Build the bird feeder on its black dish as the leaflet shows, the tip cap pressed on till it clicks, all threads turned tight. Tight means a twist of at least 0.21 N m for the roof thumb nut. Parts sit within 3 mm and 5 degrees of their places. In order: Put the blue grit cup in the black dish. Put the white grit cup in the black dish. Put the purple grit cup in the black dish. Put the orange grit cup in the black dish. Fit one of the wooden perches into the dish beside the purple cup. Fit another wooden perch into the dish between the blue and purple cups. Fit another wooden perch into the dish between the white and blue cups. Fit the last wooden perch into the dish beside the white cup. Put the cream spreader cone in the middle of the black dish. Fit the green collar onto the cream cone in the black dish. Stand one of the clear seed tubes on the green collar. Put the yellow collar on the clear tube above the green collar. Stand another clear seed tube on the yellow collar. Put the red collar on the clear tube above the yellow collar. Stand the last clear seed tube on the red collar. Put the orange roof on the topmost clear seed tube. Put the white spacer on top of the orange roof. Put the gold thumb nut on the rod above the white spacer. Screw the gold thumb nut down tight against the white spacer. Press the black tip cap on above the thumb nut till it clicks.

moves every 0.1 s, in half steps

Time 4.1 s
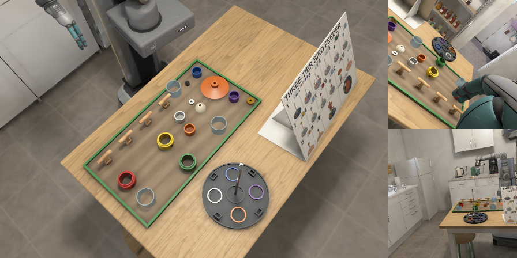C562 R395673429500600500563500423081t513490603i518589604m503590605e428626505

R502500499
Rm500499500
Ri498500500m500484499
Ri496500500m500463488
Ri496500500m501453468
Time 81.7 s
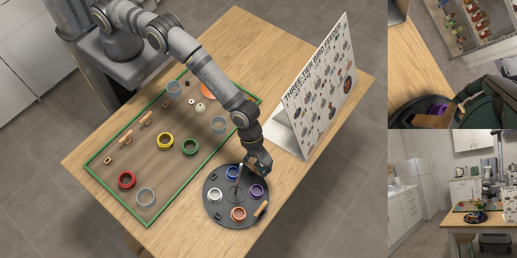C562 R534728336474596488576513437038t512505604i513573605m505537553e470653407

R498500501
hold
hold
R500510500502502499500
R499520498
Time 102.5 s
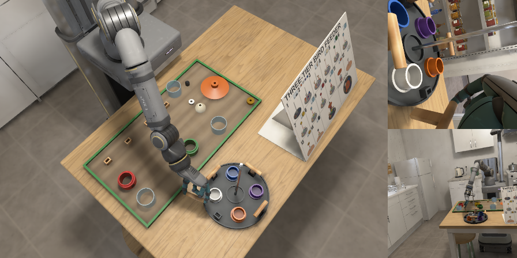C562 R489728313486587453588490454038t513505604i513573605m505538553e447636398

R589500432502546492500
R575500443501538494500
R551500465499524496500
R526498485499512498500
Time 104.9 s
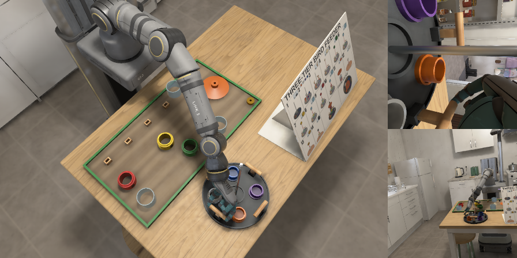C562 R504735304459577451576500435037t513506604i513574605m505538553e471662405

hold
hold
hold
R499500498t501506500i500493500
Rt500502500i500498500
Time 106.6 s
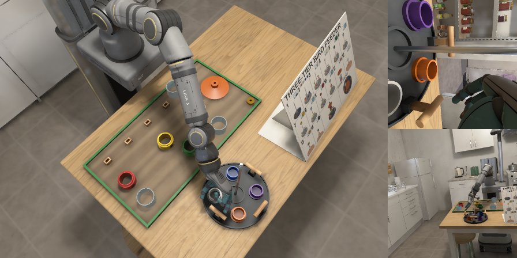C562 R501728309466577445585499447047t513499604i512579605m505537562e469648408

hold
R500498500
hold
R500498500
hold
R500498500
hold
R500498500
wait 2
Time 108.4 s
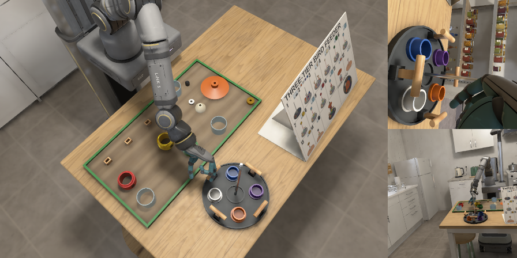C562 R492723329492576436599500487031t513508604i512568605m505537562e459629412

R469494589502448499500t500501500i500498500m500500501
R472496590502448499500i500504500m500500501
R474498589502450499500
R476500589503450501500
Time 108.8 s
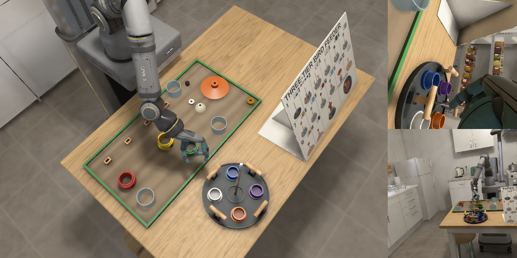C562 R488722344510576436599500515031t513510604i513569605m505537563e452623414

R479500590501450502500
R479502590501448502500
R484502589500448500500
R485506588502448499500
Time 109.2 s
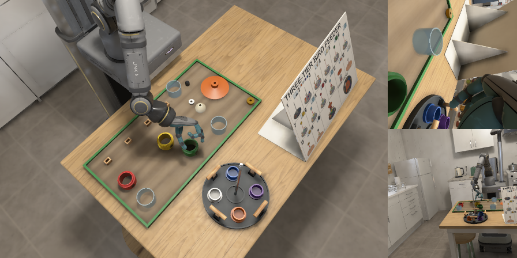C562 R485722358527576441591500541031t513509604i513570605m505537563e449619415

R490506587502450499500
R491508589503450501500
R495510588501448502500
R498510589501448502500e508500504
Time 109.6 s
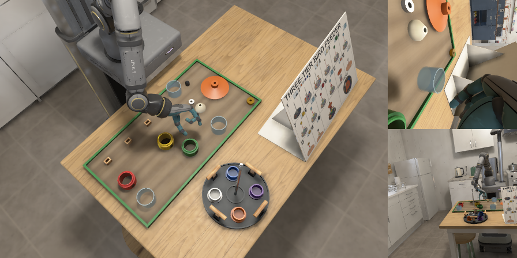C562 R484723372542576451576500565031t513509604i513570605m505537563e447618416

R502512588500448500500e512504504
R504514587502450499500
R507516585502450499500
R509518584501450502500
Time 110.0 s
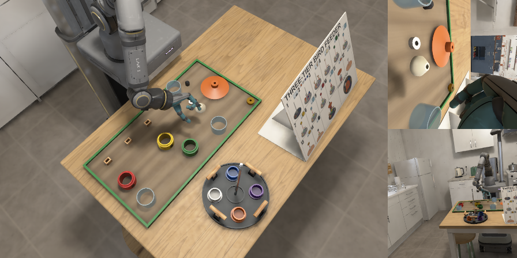C562 R486726387554576464556500583031t513509604i513570605m505537563e449619417

R512520581501450502500
R515522582501450502500
R519528577500448500500
R519532570502452499500
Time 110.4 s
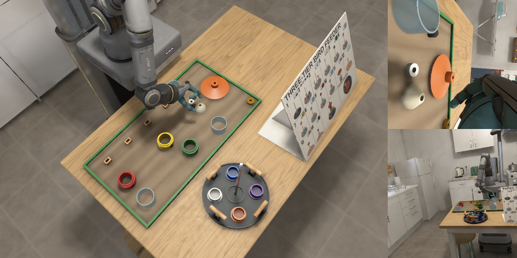C562 R488730400561577480530500595031t513509604i513570605m505537563e453620417

R514526549502464499500
R508516526
R502506511500492500500
hold
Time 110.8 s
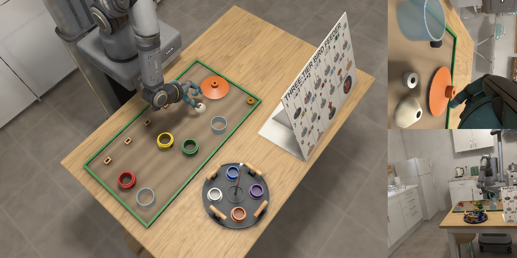C562 R490732405563576488519500598031t513509604i513570605m505537563e456623416

hold
hold
R502526499
R502552499
R501568497
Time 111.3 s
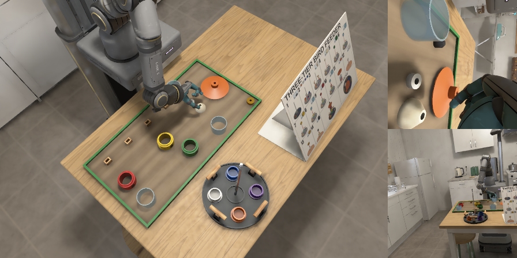C562 R490735406563576488519500598031t513509604i513570605m505537563e457625415

R499566498
R499552498
R500538500
R500522500
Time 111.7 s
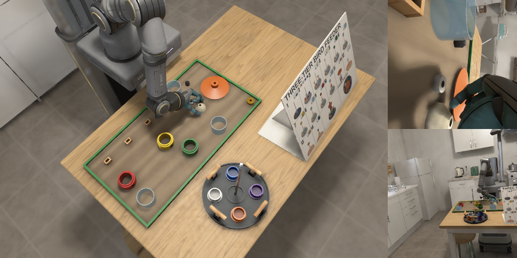C562 R490745405563577488519500598031t513509604i513570605m505537563e461633410

hold
hold
hold
hold
Rt500506500i500495500
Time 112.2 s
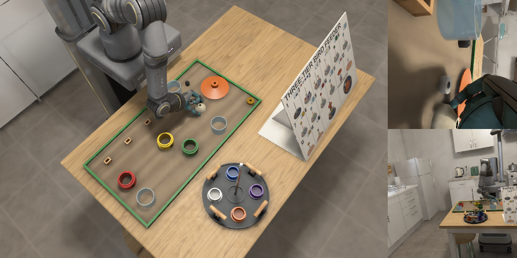C562 R490746405563577488519500598031t513509604i513570605m505537563e461634409

hold
Ri500495500
Rt500504500i500495500
Rt500504500i500495500
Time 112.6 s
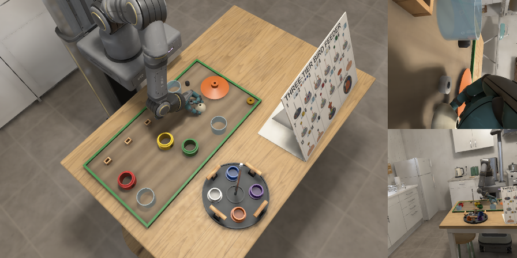C562 R490746405563577488519500598023t513515604i513563605m505537563e461634409

Rt500499500i500499500
Rt500503499i500496499m500500499
Rt501508499i501492499m500500497
R499494498i501493499
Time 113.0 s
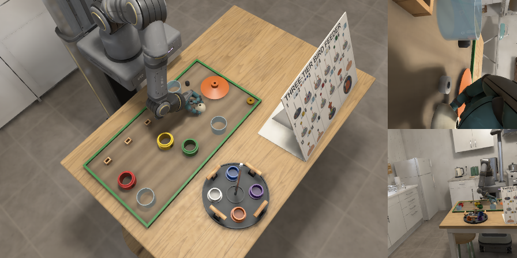C562 R490746405563577488519500598021t513515604i513562605m505537561e461634409

R500482500t501509499i501492499m500500497
R506458488500508500500m500500497
R519430465500522500500t500509499
R532412441500536500500m500500497
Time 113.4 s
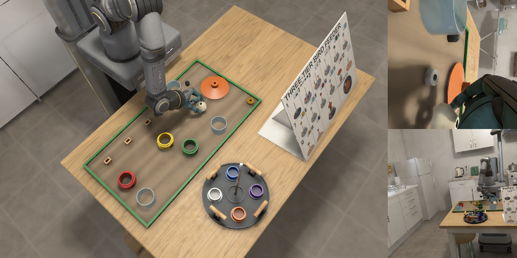C562 R491739402562577484525500597021t513516604i513562605m505537557e459630411

R543402422500546500500
R548402414500550500500
R550402410500550500500m500500498
R547402407500550500500
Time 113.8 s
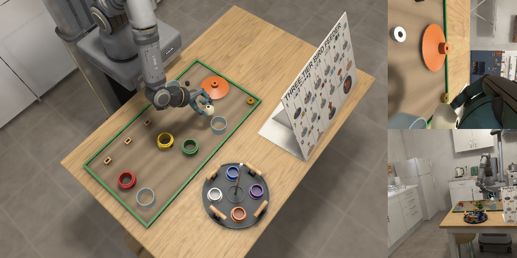C562 R499724389555577468550500587021t512516605i513562605m506537555e453620418

R548402404501550497500
R546404405501552497500m500501498
R547404402499552498500
R544404402500552500500
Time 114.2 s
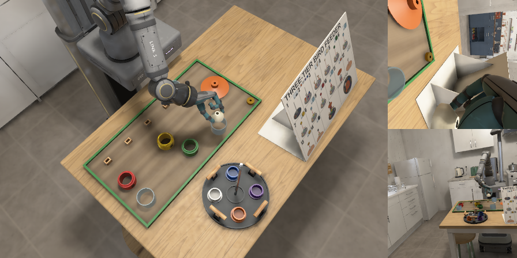C562 R506709373544577454572500570021t512516605i513562605m506538553e448614424

R543404400500550500500
R540406400499550498500
R539406398499550498500
R538408396499550498500
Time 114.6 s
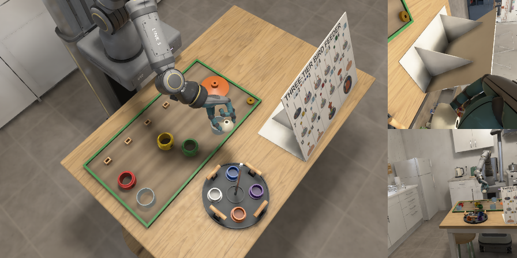C562 R512694356530577444588500547021t512516605i513562605m506538553e447612426

R534410391499552498500
R533412390499552498500
R528416386497552499500
R525428381497550499500
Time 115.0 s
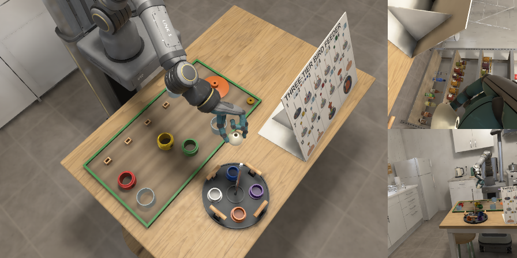C562 R517680339513577438598500521021t512516605i513562605m506538553e451615426

R521444372498550501500
R517466391500542500500
R511482427
hold
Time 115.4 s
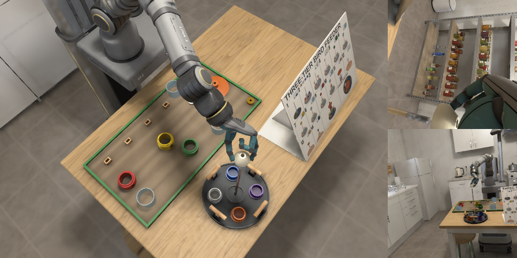C562 R519674323500577437600500500021t512516605i513562605m506538553e460623420

R499498488497504499500
hold
hold
Rt502508499
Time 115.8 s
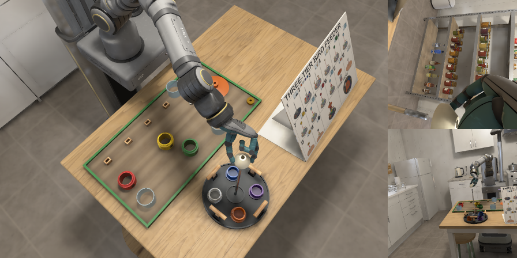C562 R519674322500577436600500499021t512516605i513562605m506538553e460624420

hold
hold
R499502498
hold
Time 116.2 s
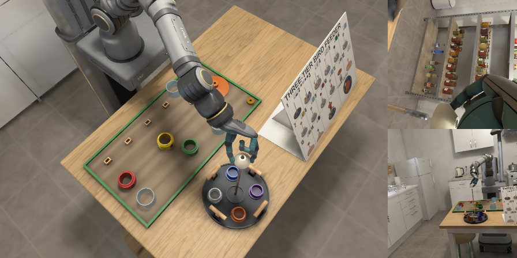C562 R519674322499577436600500499021t514516605i513562605m506538553e460624420

hold
hold
hold
R497510499
R497520499
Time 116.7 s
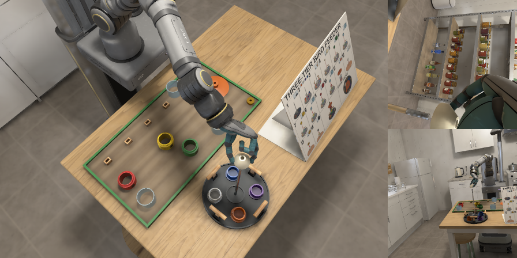C562 R519675322499576436600500499021t514516605i513562605m506538553e460624420

R499526498
R499532498t500509499
R500558500
R499590498
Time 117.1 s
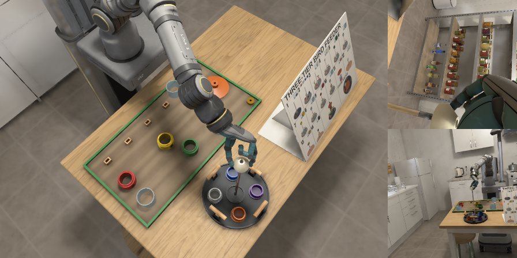C562 R519682322500576436600500499021t513516605i513562605m506538553e461625419

R500616500
R499628498
R498632501
R498634501e510548462
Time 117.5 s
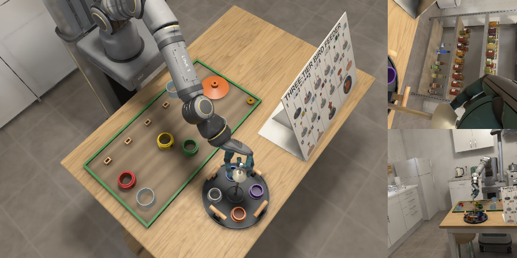C562 R519702322500577436600500499021t513516605i513562605m506538552e461630414

R498634501
R500632500
R499632498
R497632499
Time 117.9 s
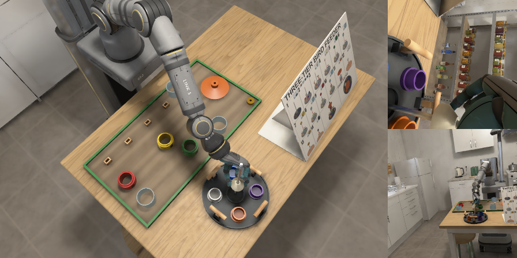C562 R519723322499577436600500499021t513516605i513562605m506538552e464639408

R497632499
R498626501
R500598500
R500564500
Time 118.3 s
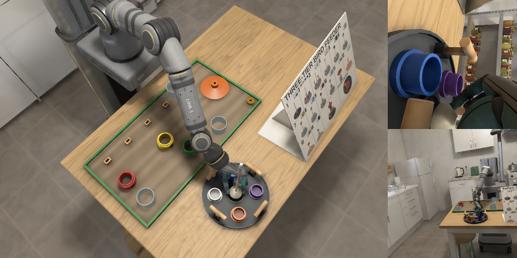C562 R519742322499577436600500499021t513516605i513562605m506538552e468653404

R500532500
hold
hold
hold
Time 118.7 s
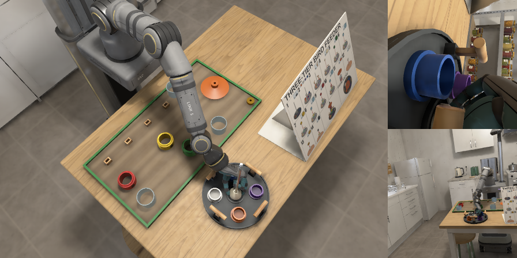C562 R519745322499576436600500499021t512516605i513562605m506538552e468656404

hold
R499500498t501504499i500496499
Rt501500500i500499500
Rt500499500i500501500
R499498498t500498500i500502500
Rt500498500i500502500
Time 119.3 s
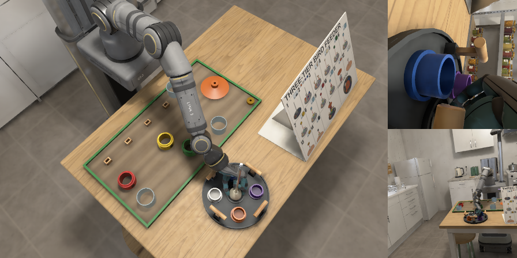C562 R519745322499577436600500499023t511515605i513564605m506538552e468656404

R500496500t500497500i500503500
R500484510t501492500i500509500m500499504
R500468522t501488500i500517500m500498506
R500440539500498500500t501488500i500513500m500498506
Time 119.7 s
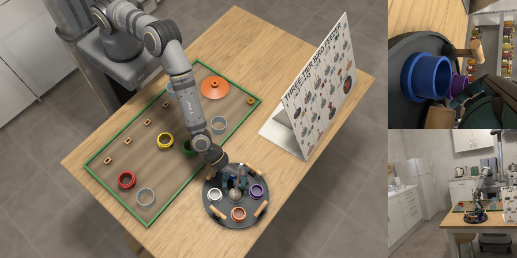C562 R519743323499577436600500499035t512507605i512573606m506537556e468654405

R497416556500494500500i500506500m500500505
R484406572500486500500m500501504e490394553
R465412583500476500500
R439436588501468502500
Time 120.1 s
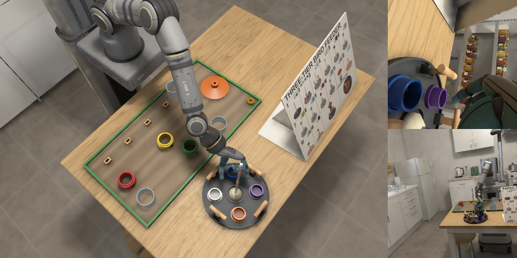C562 R517730333504576435600500505046t512499605i512579606m506537561e467639412

R418462588501464502500
R401488585501462502500
R393504581503462501500
R389510579503462501500
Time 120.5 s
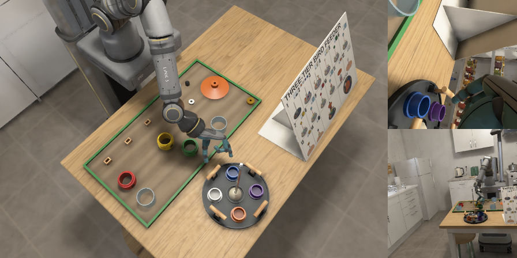C562 R503725346516576437597500525046t512499605i512579606m505537562e461627416

R386514578503462501500
R387516580503462501500
R395516577502464499500e474492487
R425512557502474499500
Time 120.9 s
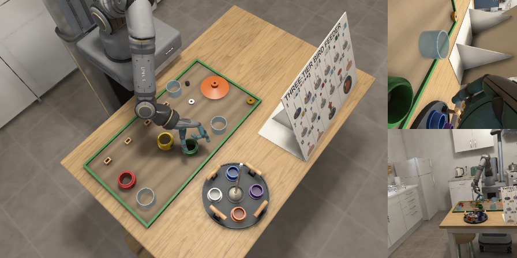C562 R486727359528576442590500544046t512499605i512579606m505537562e455624414

hold
hold
R495502503
hold
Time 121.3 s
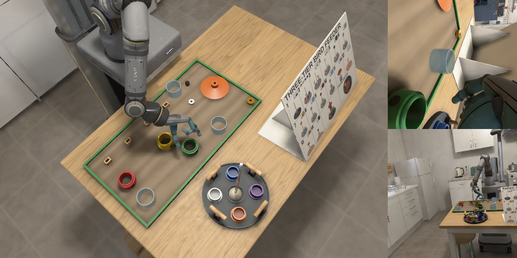C562 R481728363532576444587500550046t512499605i512579606m505537562e454624414

hold
R500526500
R500552500
R500568500
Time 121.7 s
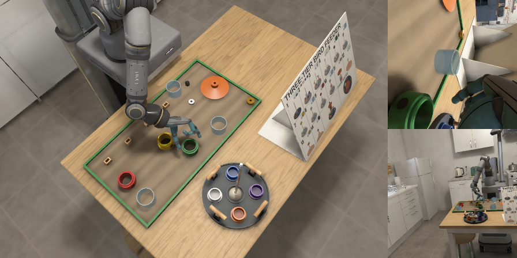C562 R481733363532577444587500550046t512499605i512579606m505537562e455626412

R497566499
R498552501
R499538498
R500522500
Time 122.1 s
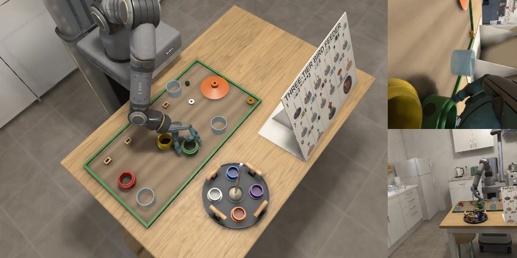C562 R481741363532577444587499550046t512499605i512579606m505537562e458633407

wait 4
Rt500504500i500496500
hold
hold
Rt500503500i500497500
Rt500503500i500497500
Ri500497500
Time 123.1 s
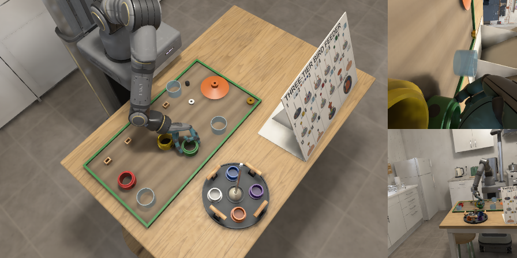C562 R481742363532577444587500550037t512505605i513573606m505537562e458634406

Rt500503500i500497500
Rt500498500i500501500
Rt500502500i500497500
Rt501507500i501492500m500500497
R499494498
R499482498t501508500i501492500
R506458488t500508500m500500497
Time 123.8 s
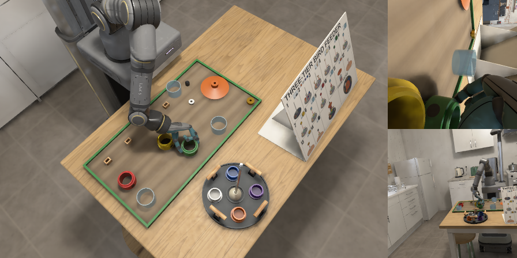C562 R481741363532577444587500549036t513506605i513571606m506537559e458634407

R519426468
R531402447m500500497
R538388432
R542384427m500500498
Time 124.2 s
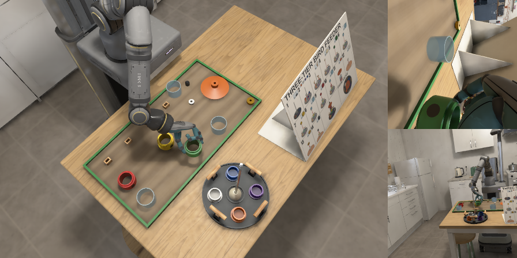C562 R486726355532577444587500550036t513506605i513571606m506537556e455626411

R545380428
R544378431m500500498e490470528
R543374436
R544372441
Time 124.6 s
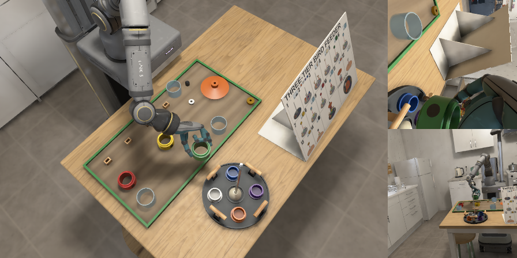C562 R493707344532577444587500550036t513506605i513571606m506537554e453621416

R544372443
R547372445
R549374447
R556378447
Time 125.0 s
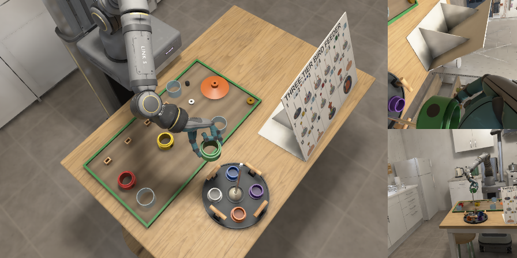C562 R500686336532577445587500550036t513506605i513571606m506537553e452619418

R566384445
R578402437
R594430428
R585460437
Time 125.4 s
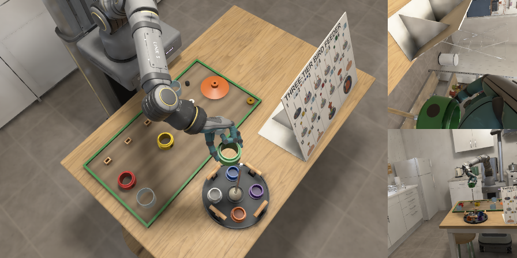C562 R513671325531577445587500550036t513506605i513571606m506537553e455625413

R559482459
R529494482499502498500
hold
hold
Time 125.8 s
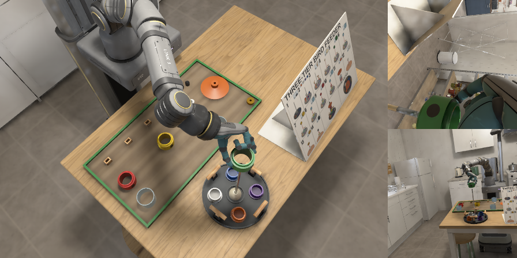C562 R518670322531577444587500549036t513506605i513571606m506537553e457632407

hold
R500526500
R500556500500498500500
R500590500
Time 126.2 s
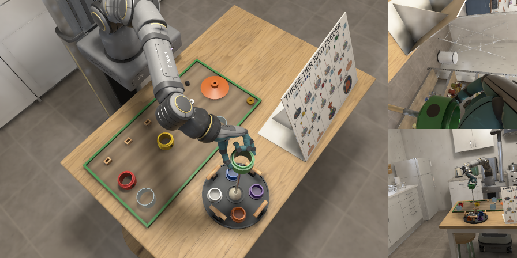C562 R519675322532577444587500549036t513506605i513571606m506537553e457632407

R499608498
R500620500
R498624501
R498624501
